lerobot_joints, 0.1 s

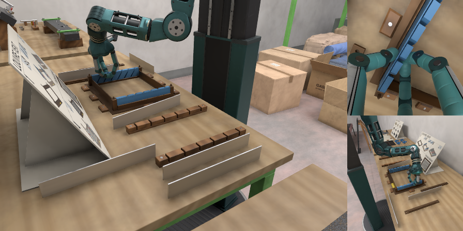R joints 54 3 97 -38 -80 -133, 208 -321 35, -18 2 -98, 26 97 -3, 5, tips 0 -20 152, 5 3 151, -6 3 147. Torso joints 812. Base. Camera 794 558 399, -66 -59 -47, -67 74 1
{"j1.pos": 53.7, "j2.pos": 3.1, "j3.pos": 97.2, "j4.pos": -37.9, "j5.pos": -79.9, "j6.pos": -132.5, "grip.pos": 3, "thumb_x.pos": 0.0, "thumb_y.pos": -20.0, "thumb_z.pos": 152.2, "index_x.pos": 5.0, "index_y.pos": 2.9, "index_z.pos": 151.0, "middle_x.pos": -5.7, "middle_y.pos": 3.3, "middle_z.pos": 147.2, "t1.pos": 812.0, "forward.pos": 0.0, "left.pos": 0.0, "turn_left.pos": 0.0}

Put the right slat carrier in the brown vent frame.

{"j1.pos": 53.6, "j2.pos": 3.1, "j3.pos": 97.2, "j4.pos": -38.0, "j5.pos": -79.9, "j6.pos": -132.5, "grip.pos": 0, "thumb_x.pos": 0.0, "thumb_y.pos": -12.0, "thumb_z.pos": 149.2, "index_x.pos": -3.0, "index_y.pos": -2.1, "index_z.pos": 146.1, "middle_x.pos": 0.3, "middle_y.pos": 0.3, "middle_z.pos": 144.2, "t1.pos": 812.0, "forward.pos": 0.0, "left.pos": 0.0, "turn_left.pos": 0.0}
